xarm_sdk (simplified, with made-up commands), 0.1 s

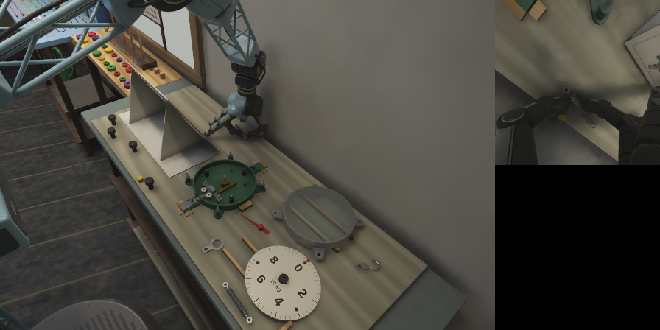R 824 122 21, -3 4 -100, -68 73 5, 19, tips 0 -26 158, 30 125 157, 0 17 160, -30 122 160. Camera 268 -574 722, 46 56 -69, 78 -63 1
arm.set_servo_cartesian([824.2, 121.6, 20.9, 177.2, 0.3, -136.8])
arm.set_gripper_position(106)
arm.move_thumb(0.0, -25.5, 158.1)
arm.move_index(30.3, 124.6, 157.1)
arm.move_middle(0.0, 16.7, 160.2)
arm.move_ring(-30.3, 121.9, 159.5)

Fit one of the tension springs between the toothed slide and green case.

arm.set_servo_cartesian([824.3, 121.5, 20.8, 177.2, 0.3, -136.9])
arm.set_gripper_position(86)
arm.move_thumb(0.0, -25.8, 157.9)
arm.move_index(30.3, 124.7, 157.3)
arm.move_middle(0.0, 11.7, 160.2)
arm.move_ring(-30.3, 125.4, 156.6)
